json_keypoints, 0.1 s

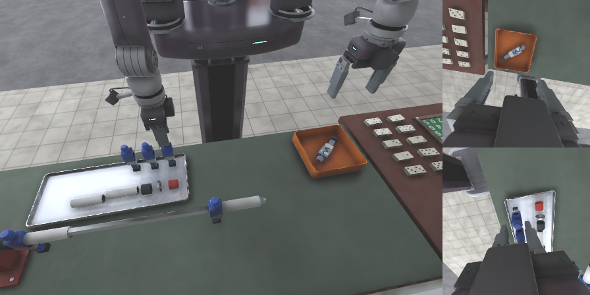R 311 -228 945, 1 0 -100, 100 1 1, 37. L 339 262 1053, 0 0 -100, 0 -100 0, 94. Base. Camera 733 -126 1390, -62 9 -78, 16 99 -2
{"right": {"points": [309.9, -227.6, 1064.9, 282.4, -227.9, 944.7, 338.9, -227.2, 945.1]}, "left": {"points": [338.1, 262.2, 1173.5, 338.6, 205.2, 1053.5, 338.7, 319.2, 1053.5]}, "base": [0.0, 0.0, 0.000]}

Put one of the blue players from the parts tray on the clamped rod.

{"right": {"points": [310.6, -227.5, 1039.7, 284.4, -227.9, 919.5, 338.8, -227.2, 919.9]}, "left": {"points": [338.5, 262.1, 1173.6, 339.0, 205.1, 1053.6, 339.1, 319.0, 1053.6]}, "base": [0.0, 0.2, 0.001]}
